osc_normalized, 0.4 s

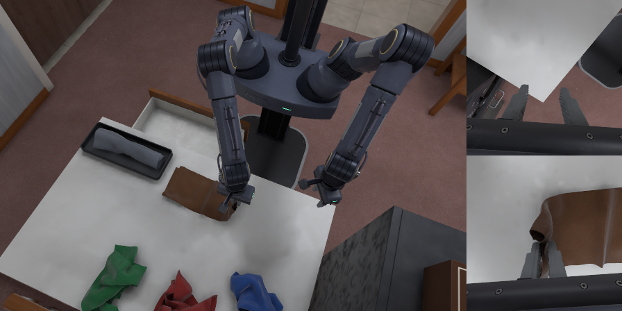R 567 10 861, 0 7 -100, 0 -100 -7, 10. L 484 256 952, 0 0 -100, -87 -50 0, 44. Base. Camera 959 98 1940, -45 -13 -88, -36 93 5

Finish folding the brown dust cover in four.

[0.001, -0.041, 0.067, 0.041, 0.002, 0.000, 0.90, 0.000, 0.000, 0.000, 0.000, 0.000, 0.000, 0.19, 0.000, 0.000, 0.000]
